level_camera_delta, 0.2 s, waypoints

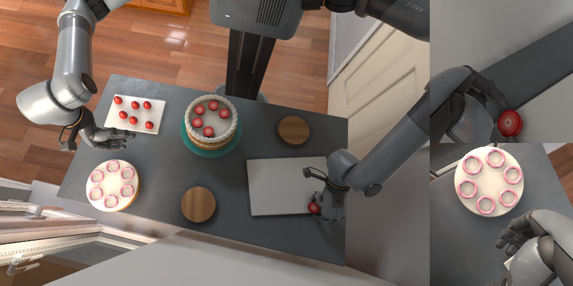R -260 587 213, 73 67 12, -66 74 -10, 49, tips 17 14 124, 27 80 124, 6 80 124, -16 80 121. L 343 766 29, 1 100 0, -9 0 100, 24, tips 17 -18 123, 26 -72 125, 6 -44 74, -13 -40 67. Base. Camera 1614, 0 95 33, 100 0 0

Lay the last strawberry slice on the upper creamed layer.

R500500500500500500499t500500500i500500500m500500500r500500500 L500500500500500500494t500496500i500505500m500500499r500500500 B500500500
